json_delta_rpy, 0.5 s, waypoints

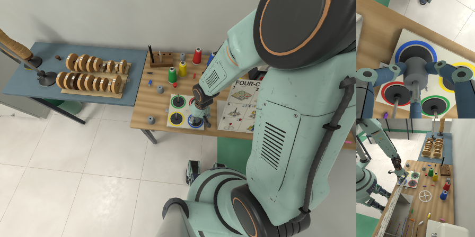R 308 147 73, 0 0 -100, 8 100 0, 33, tips 0 -25 146, 21 12 146, -21 12 146. Base. Camera 29 216 740, 36 4 -93, 11 -99 0

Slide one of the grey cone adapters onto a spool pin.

{"arm": {"position": {"x": -0.1, "y": -0.1, "z": -15.5}, "rotation": {"roll": 0.0, "pitch": -0.1, "yaw": 0.0}, "grip": 0.14, "thumb": {"thumb_x": 0.0, "thumb_y": 1.1, "thumb_z": -0.6}, "index": {"index_x": -0.9, "index_y": -0.9, "index_z": -0.6}, "middle": {"middle_x": 1.1, "middle_y": -0.9, "middle_z": -0.6}}}
